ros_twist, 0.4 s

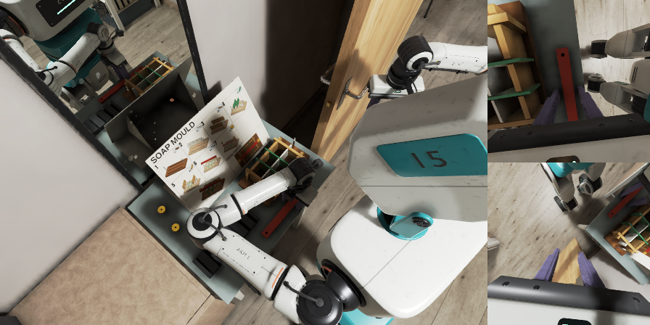R 305 -295 1086, 0 0 -100, 70 71 0, 48. L 313 30 864, 0 0 -100, -98 -17 0, 48. Base. Camera 114 339 1856, 39 -25 -89, -62 -78 -5

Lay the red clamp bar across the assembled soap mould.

right_twist: {linear: {x: 0.000, y: 0.000, z: 0.000}, angular: {x: 0.00, y: 0.00, z: 0.00}}
right_gripper: {position: 0.048}
left_twist: {linear: {x: 0.001, y: 0.000, z: -0.001}, angular: {x: 0.00, y: 0.00, z: 0.00}}
left_gripper: {position: 0.008}
cmd_vel: {linear: {x: 0.000, y: 0.000}, angular: {z: 0.000}}
